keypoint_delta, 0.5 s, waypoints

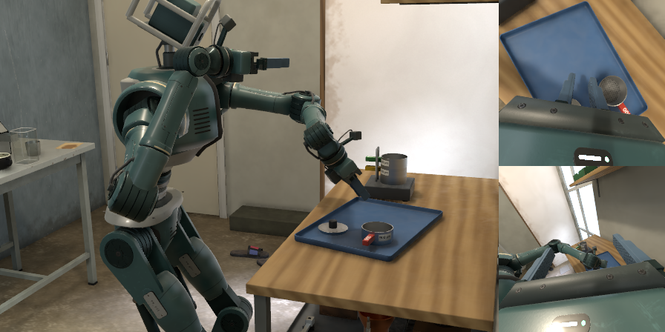R 32 146 1459, 74 7 67, 67 4 -74, 110. L 286 521 1622, 57 80 16, 25 1 -97, 26. Base. Camera 626, -1 26 97, 100 3 0

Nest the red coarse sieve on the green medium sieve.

R500500500499500500500500500 L492523438500501514492501511
